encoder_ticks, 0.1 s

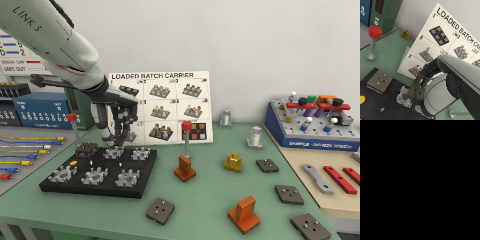R joints -21 -2 116 -35 39 29, 585 166 912, 0 -2 -100, 100 -1 0, 45, tips 21 33 177, 34 99 178, 9 99 178, -14 60 80, -31 59 73. Torso joints 361. Base. Camera 127 -115 1180, 91 13 -40, 14 -99 -1
1810,2027,3370,1649,2487,2373,45,21,33,177,34,99,178,9,99,178,-14,60,80,-31,59,73,361,0,0,2048

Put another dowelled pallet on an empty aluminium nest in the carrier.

1804,2022,3402,1697,2438,2337,31,23,51,172,33,89,176,9,91,175,-14,60,80,-30,59,73,362,0,0,2048
